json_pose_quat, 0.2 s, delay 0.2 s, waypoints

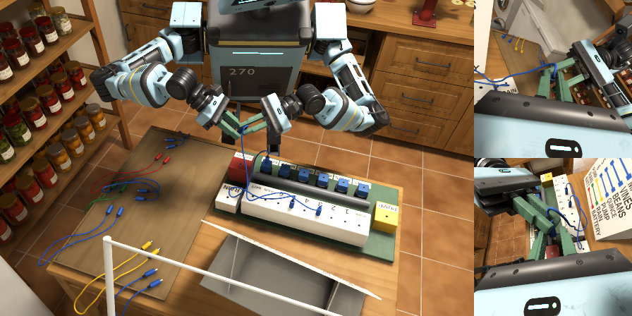R 499 -67 263, 26 75 -61, 95 -32 1, 28. L 504 -49 279, 35 -91 -23, -75 -42 51, 12. Base. Camera 1311 -75 1023, -68 0 -73, 0 100 1
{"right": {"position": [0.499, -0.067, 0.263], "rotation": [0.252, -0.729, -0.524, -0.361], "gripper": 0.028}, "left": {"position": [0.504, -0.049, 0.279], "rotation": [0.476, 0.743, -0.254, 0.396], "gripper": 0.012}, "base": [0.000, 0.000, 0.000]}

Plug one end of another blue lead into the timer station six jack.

{"right": {"position": [0.494, -0.092, 0.267], "rotation": [0.253, -0.728, -0.526, -0.360], "gripper": 0.030}, "left": {"position": [0.504, -0.037, 0.286], "rotation": [0.470, 0.745, -0.260, 0.396], "gripper": 0.000}}
